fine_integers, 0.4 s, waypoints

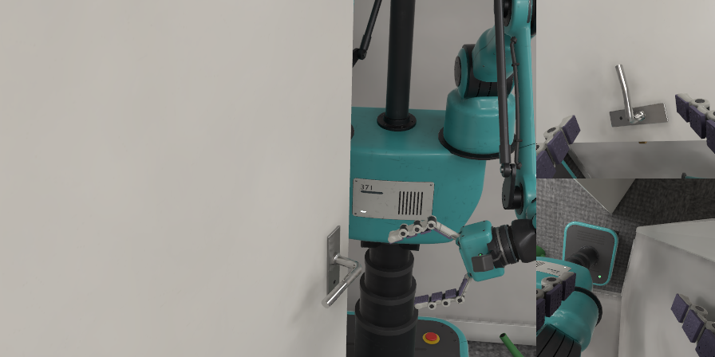R 246 -296 1236, 0 0 -100, 0 -100 0, 116. L 575 22 1068, -1 -92 -39, -18 -39 91, 116. Camera 1736 -4 1983, -83 -14 -53, -15 99 -3
24603,-29568,123614,-31411,1,32,11600,57507,2157,106833,19682,-1861,1036,11598

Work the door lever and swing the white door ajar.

24586,-29577,123616,-31411,-2,15,11600,57490,2187,106639,19675,-1864,1034,11600
